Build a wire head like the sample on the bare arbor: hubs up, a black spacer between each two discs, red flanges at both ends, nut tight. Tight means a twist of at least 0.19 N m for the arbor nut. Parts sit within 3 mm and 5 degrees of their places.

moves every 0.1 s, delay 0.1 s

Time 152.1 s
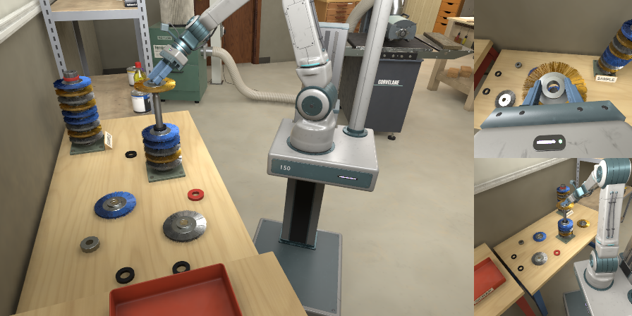C532 R429593524434564461449500586046e536510517

hold
R501499500
R501501500e501500504
R500505499
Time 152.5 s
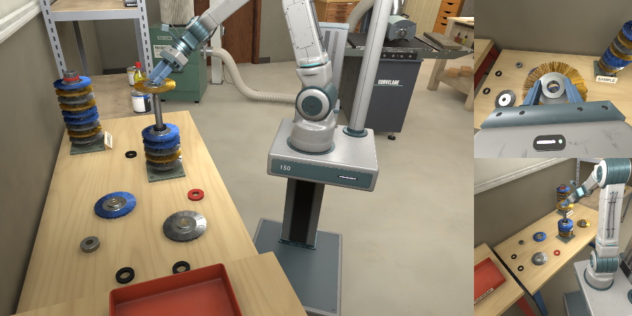C532 R429593524434564460448500586046e536510517

R499509500
R499512499
R500514500
R501517500
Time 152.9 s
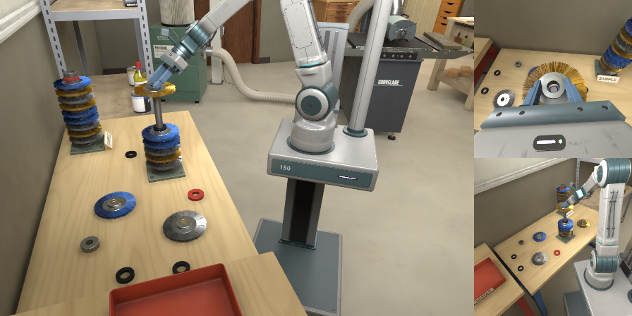C532 R428597523434564460448500586046e535511519

R501521500
R501525500
R500531500
R499536500500500500490
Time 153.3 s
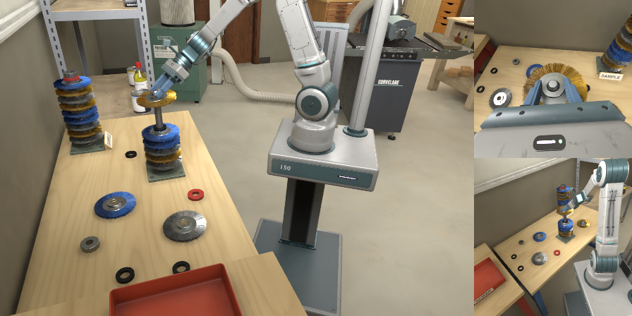C532 R429606523434564460448500586044e531512522

R499540499500500499490
R499538499500500500490
R499535499e481514516
R499529499
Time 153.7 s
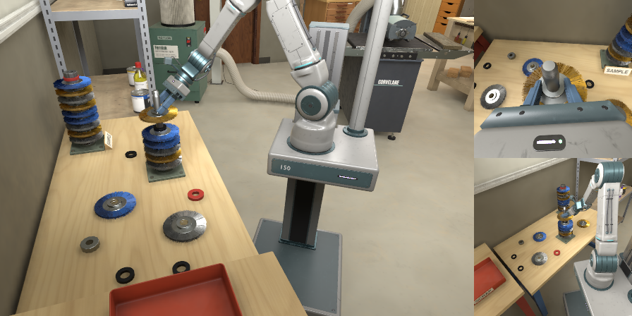C532 R429620524435564460449500586044e523517527

R499522500
R499516499
R499510499500500500526
hold
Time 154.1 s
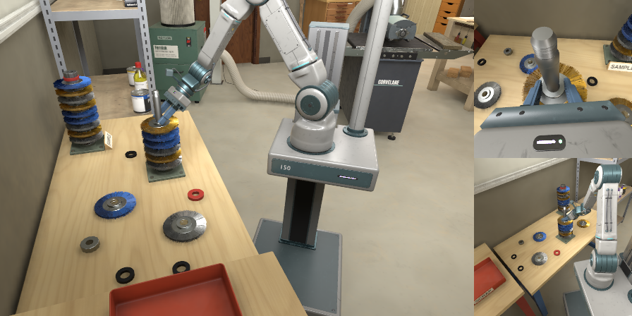C532 R429630524434564460449500586044e517522531

hold
hold
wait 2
R507498504
R513496509500499500500
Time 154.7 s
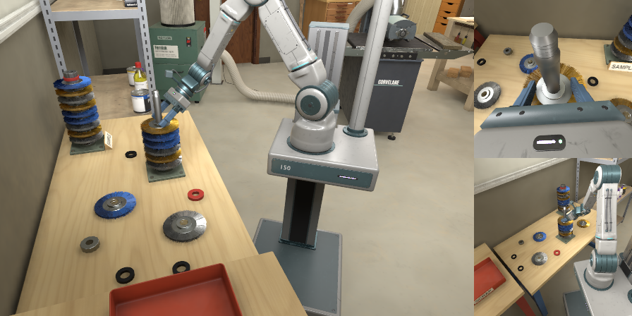C532 R428631523434564460448500586070e516522532

R518492522499497501500
R515489535499496501500
R500488545499497502500
R482489546
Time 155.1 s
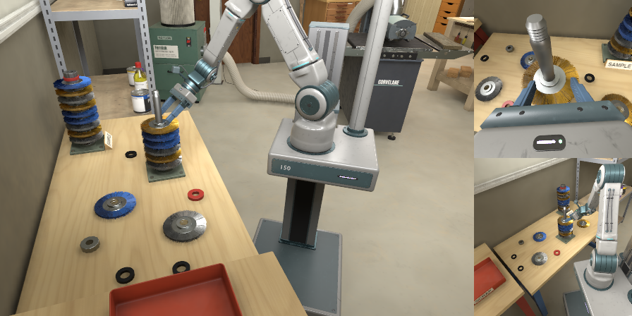C532 R434628531435563458446500584070e520521534

R466494542499500501500
R458499538e478525520
R455510531
R455521524
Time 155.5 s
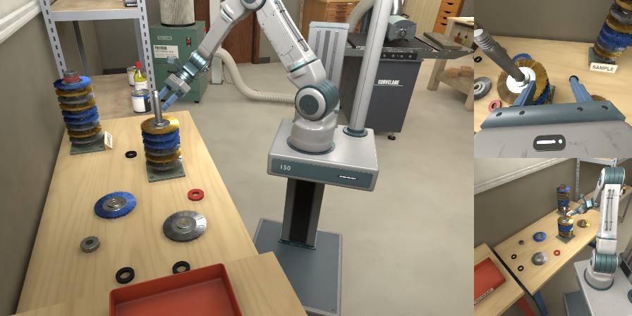C532 R423625548435562456445501583070e515528541

R458534514
R464543507
R469549501501501500500
R471551497501501499500
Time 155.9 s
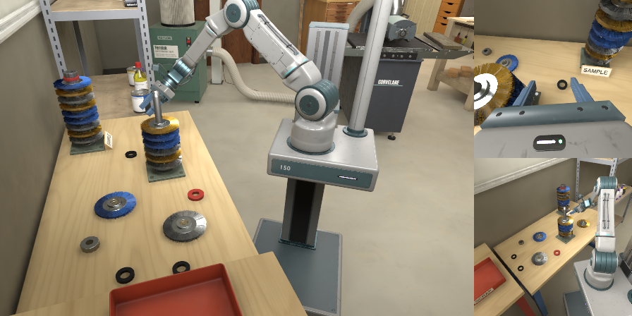C532 R407637556435562456445501583070e502543547

R471551494
R472551492501501499500
R474549492
R476545491501502500500
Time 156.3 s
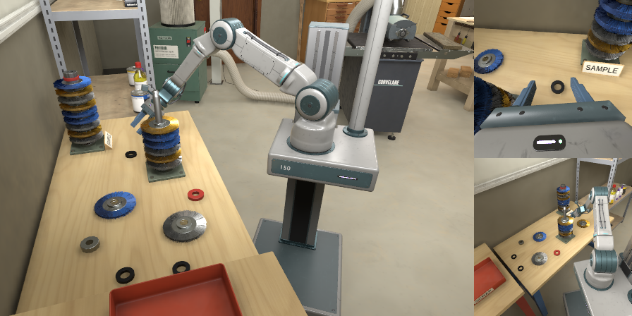C532 R395657554436563457445501584070e490561549

R482534493
R489522495501501500500
R495510498
hold
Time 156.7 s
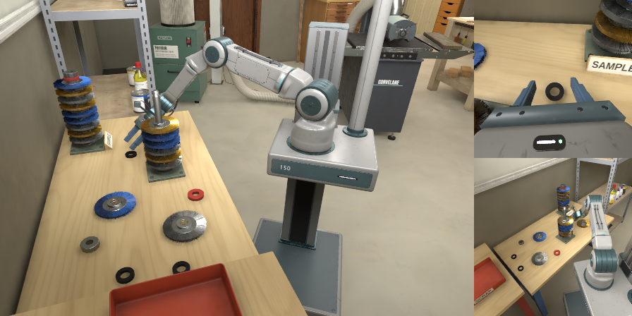C532 R387672551435564458446500584070e484575548

hold
hold
R500509500
R500519500
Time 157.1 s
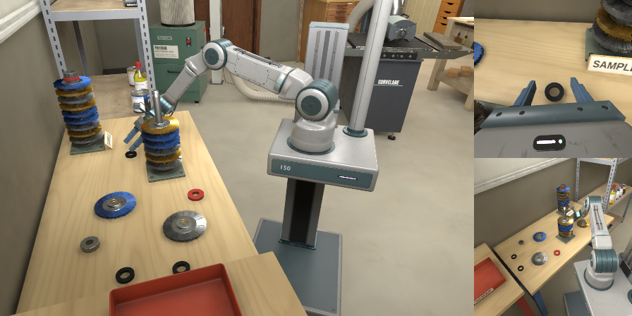C532 R387673551435564459447500585070e484576548

R500523500
R500518500
R501511500
R501507500
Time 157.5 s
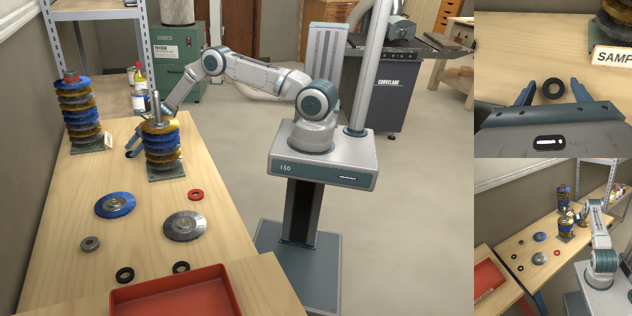C532 R387681551435564459447500585070e483582549

hold
hold
hold
R500500500500500500460
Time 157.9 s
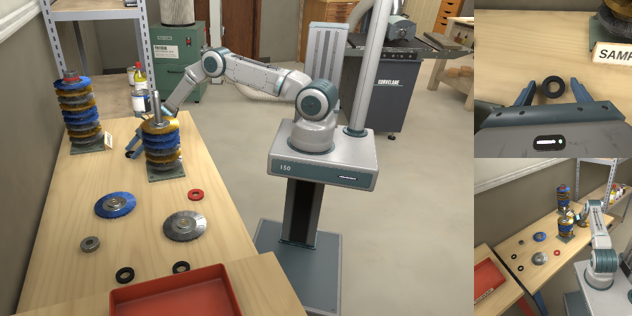C532 R387682551435564459447500585070e483583549

hold
hold
hold
R500496500500500500490
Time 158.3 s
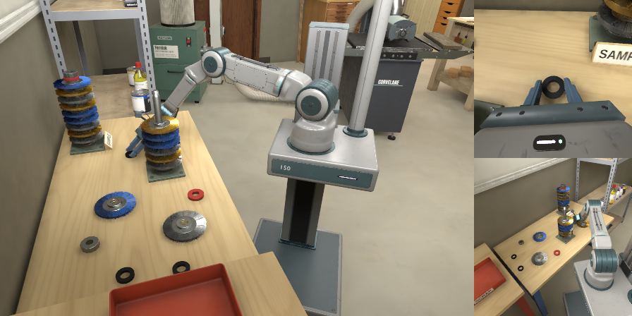C532 R387682551435564459447500585044e483583549

R501489500500499500490
R503475501500498500490
R506460502500498500500
R508449503500497500500
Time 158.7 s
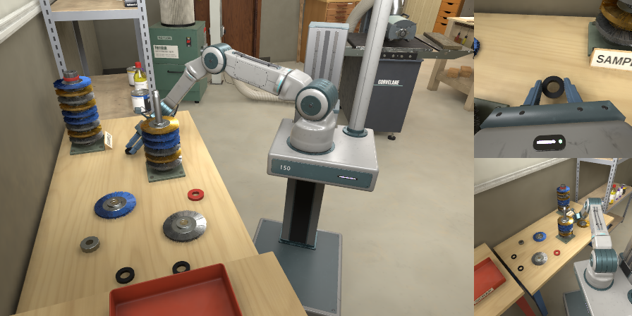C532 R388676552436564458445500584044e483580549

R509443502500496500500
R510442499
R512442495500497500500
R514443491
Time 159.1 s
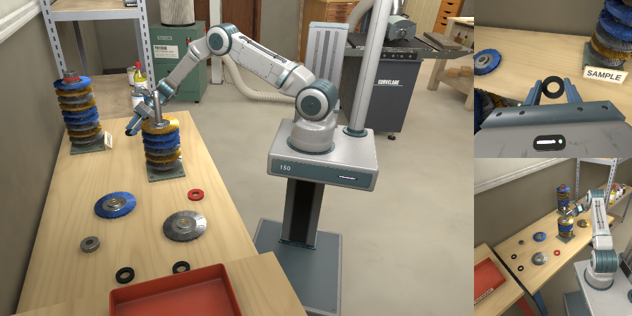C532 R391653552437564456442500582044e488563547

R516445488500498499500
R517446484
R519447482499498500500
R519448482
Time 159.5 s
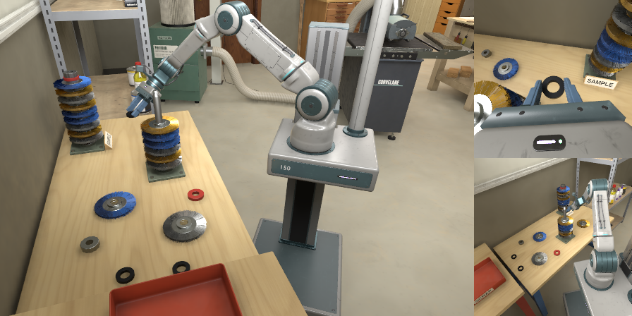C532 R398631547439565454440500580044e496545541

R520448482
R520448480
R522449479
R526452478500499500500
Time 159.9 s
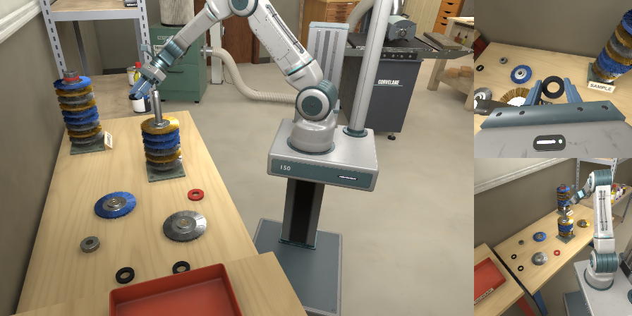C532 R406611539439564453440500580044e507530533

R531457476
R536468474500498500500
R540482473
R537495477
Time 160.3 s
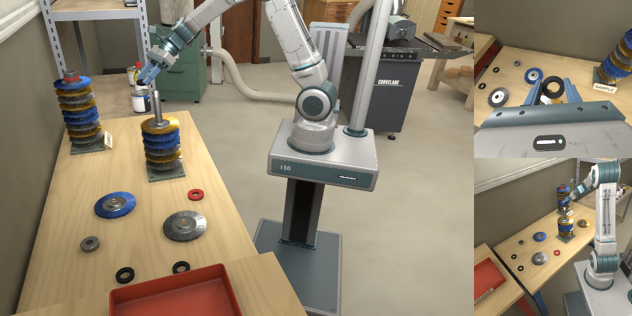C532 R419595529439564453438500579044e522517523

R527503484
R515506492500499499500
R505504497
hold
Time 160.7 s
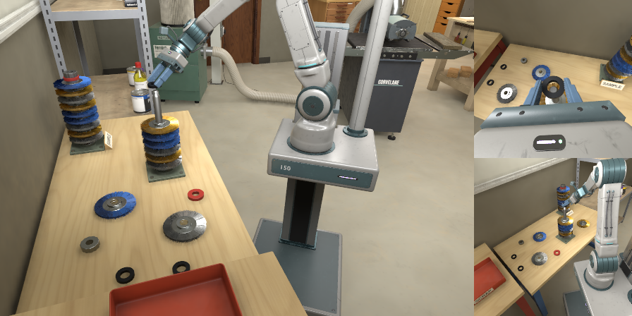C532 R429596523440564452438500578044e531512519

hold
hold
R500503500
R500507500
R500512500e495503507
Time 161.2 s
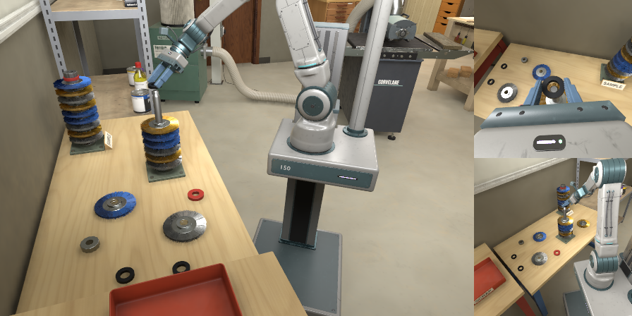C532 R429596523440565452438500578044e531512519

R499515500
R500518500
R500522499
R500527500
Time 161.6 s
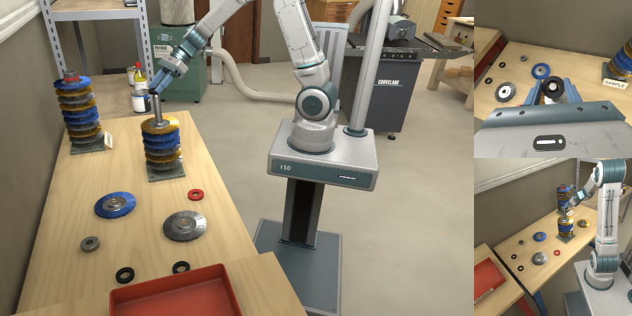C532 R429602523440564452438501578044e528513521

R500531501
R500536500
R501538500
R501534500
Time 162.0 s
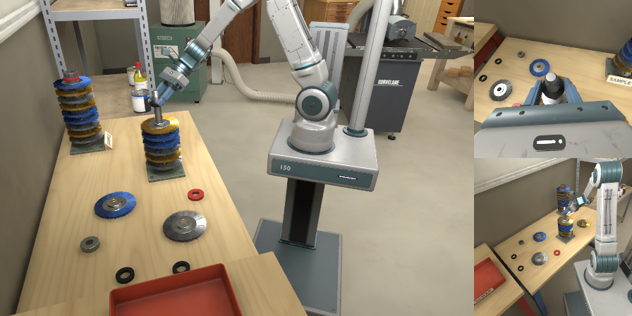C532 R429614523440564452438501578044e522517525

R500529500
R500521500
R500514500500500500526
R501507500
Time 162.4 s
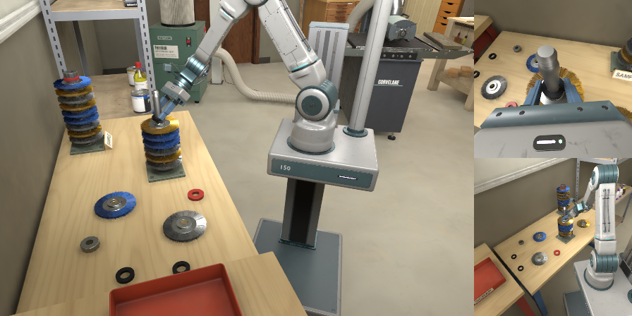C532 R429627523440564452438501578044e516522529

hold
hold
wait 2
R505498505
R514496509500501501500
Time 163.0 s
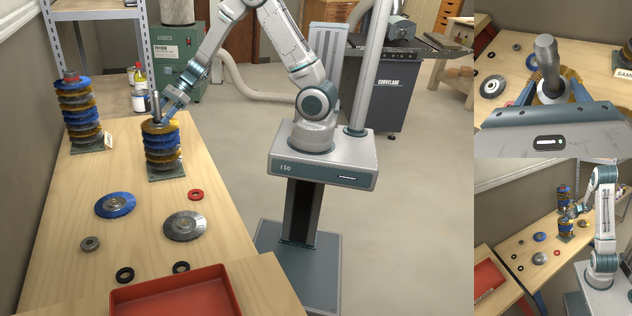C532 R429628523440564452438501578070e515523529

R529491507499502501500
R541489499499502501500
R543490480499500501500e531481490
R539495463499498501500
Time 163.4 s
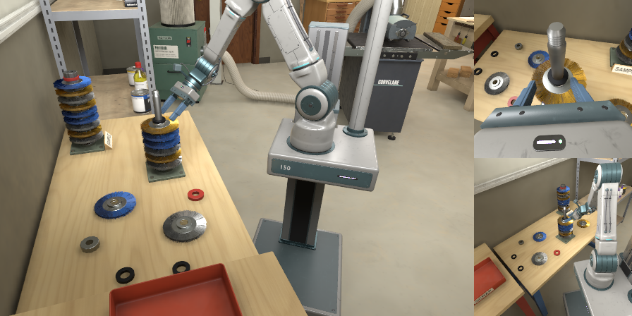C532 R439625525439563453439500579070e522518528

R529502449499496501500
R521507444500495500500
R514514442500494500500
R510519443500494499500
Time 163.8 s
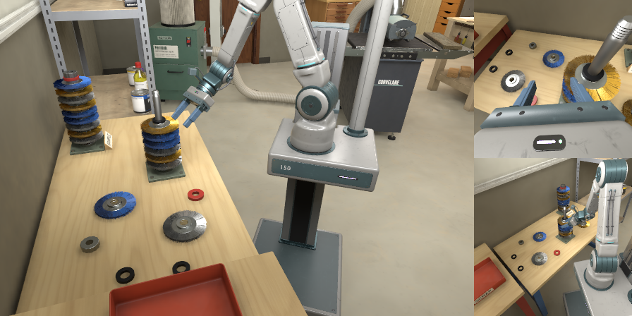C532 R452625507440562450436500577070e529513522

R508526445500494499500
R506531447500494499500
R505536451501494499500e461520492
R504538453501494499500e458525490
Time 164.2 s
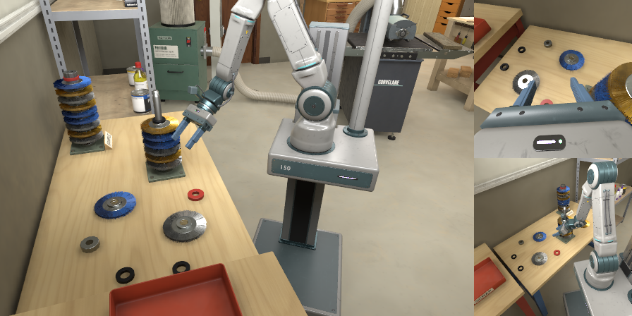C532 R455635485444563445430500571070e520517518

R504539454501494500500
R504539453500494500500
R505539453500495500500
R505538454500496499500
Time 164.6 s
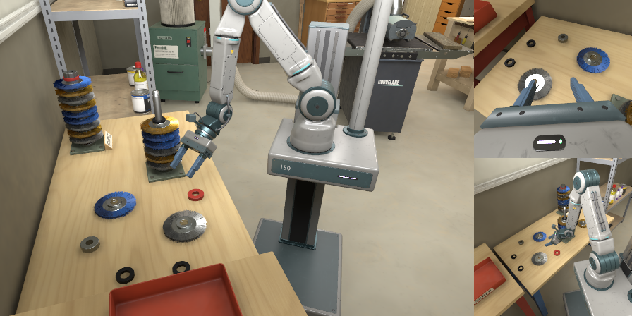C532 R457650466450564441424500565070e503528511

R506536455501496500500
R506534458500496500500e474532470
R505526468500497500500e481526478
R503517480500498500500
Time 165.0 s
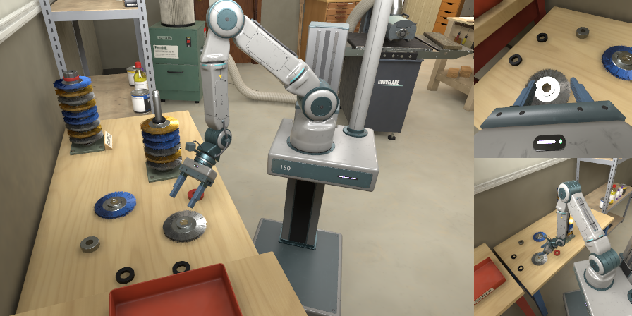C532 R459665448453564439420500561070e490541498

R502507491
R501503497
hold
hold
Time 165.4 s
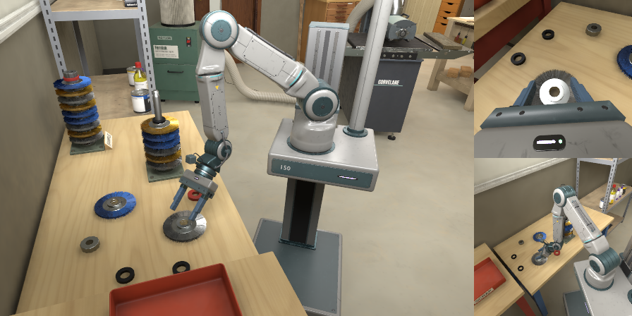C532 R460670443455564438419500559070e487546494

R500509500
R500518500
R500521500
R500517500
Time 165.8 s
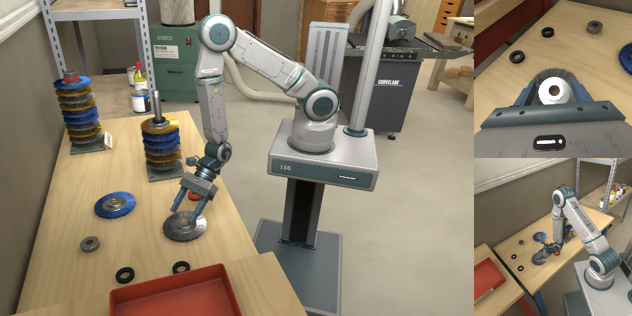C532 R460673443455564438419500559070e485549493

R500511501
R500506501
R500502500
hold
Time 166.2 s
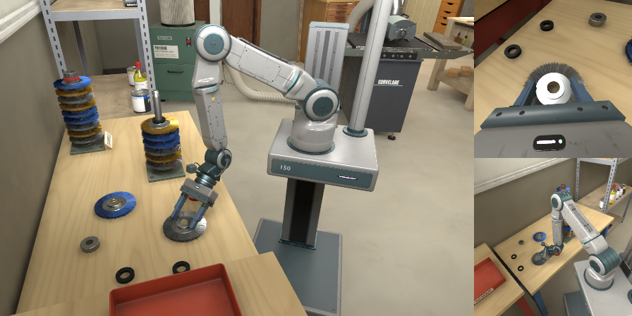C532 R460678443455564438419500559070e482554492

hold
R500500500500500500460
hold
hold
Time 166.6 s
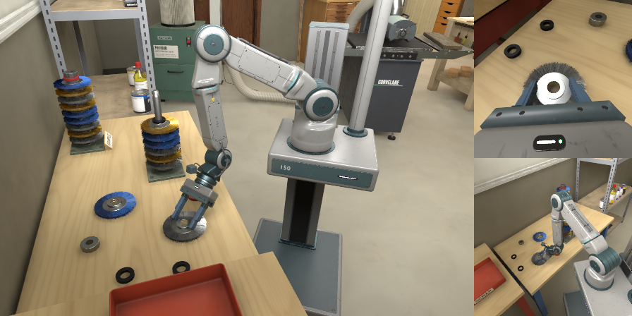C532 R460679443455564438419500559049e482554492

hold
R500499501500500500490
R499494505500500500490
R497487510499500500490
R494474517e512476523
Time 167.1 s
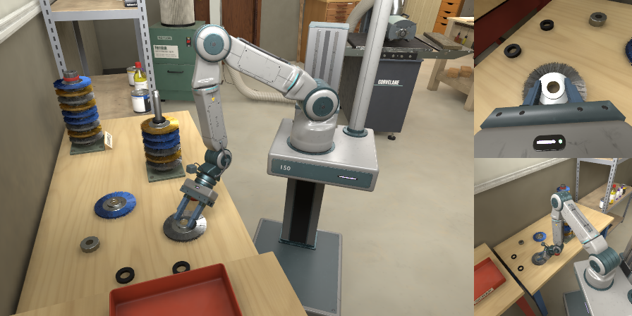C532 R460678444455564438419500559046e482554492

R491463524499499500500
R489455530
R489453532500499501490
R489453531500500501490
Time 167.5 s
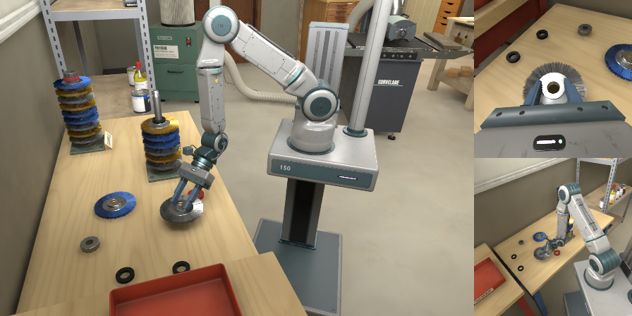C532 R456665452455564437419501558044e489541503

R489452530499500501490
R489452531499501500500e540467526
R489452531e541470521
R488452530500502500500e542472514
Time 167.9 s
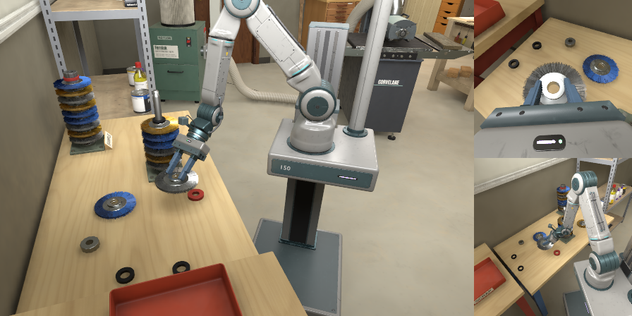C532 R452647465455563437419500558044e505526513

R488451529500503501500
R488450528500503501500
R489450528499503500500
R489450527499503500500
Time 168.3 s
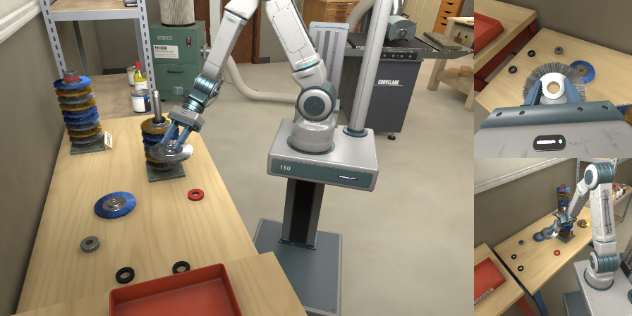C532 R448627477453564439421500561044e522516517

R490450527500504500500
R490450527500503501500
R488452530500503501500
R486456535499504500500
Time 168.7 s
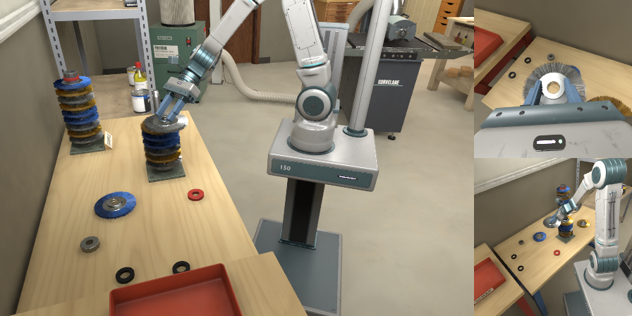C532 R444610486451564441423500564044e535510514

R484461539499504500500
R483471544500504500500
R481481549500504500500
R480493550500504500500
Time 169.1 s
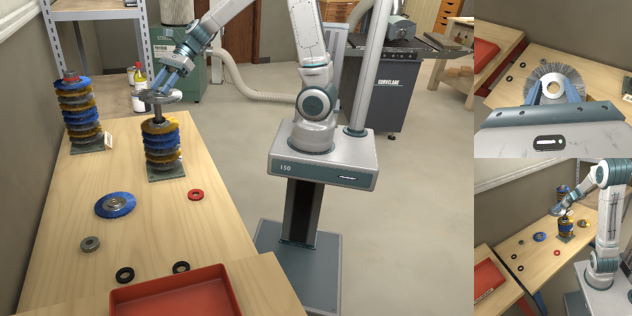C532 R437592503448564443427501568044e539508514

R481502546501503500500e481509521
R486507534501503500500
R492507522
R497504509
